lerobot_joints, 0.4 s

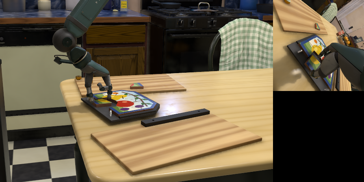R joints -23 94 124 -78 -19, 299 106 791, 14 -16 -98, 78 62 1, 36, tips 15 11 125, 15 81 125, 6 44 74. Torso joints 877. Base. Camera 409 -1138 1198, 1 96 -29, 100 0 2
{"j1.pos": -23.2, "j2.pos": 94.5, "j3.pos": 124.3, "j4.pos": -78.2, "j5.pos": -19.4, "grip.pos": 38, "thumb_x.pos": 15.0, "thumb_y.pos": 11.5, "thumb_z.pos": 124.5, "index_x.pos": 14.8, "index_y.pos": 81.1, "index_z.pos": 125.4, "middle_x.pos": 6.4, "middle_y.pos": 43.9, "middle_z.pos": 74.1, "t1.pos": 876.7, "forward.pos": 0.0, "left.pos": 0.0, "turn_left.pos": 0.0}

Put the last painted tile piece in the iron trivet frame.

{"j1.pos": -19.2, "j2.pos": 100.7, "j3.pos": 123.5, "j4.pos": -92.6, "j5.pos": -7.6, "grip.pos": 38, "thumb_x.pos": 15.0, "thumb_y.pos": 11.6, "thumb_z.pos": 124.5, "index_x.pos": 14.8, "index_y.pos": 80.6, "index_z.pos": 125.5, "middle_x.pos": 6.4, "middle_y.pos": 43.9, "middle_z.pos": 74.2, "t1.pos": 876.7, "forward.pos": 0.0, "left.pos": 0.0, "turn_left.pos": 0.0}
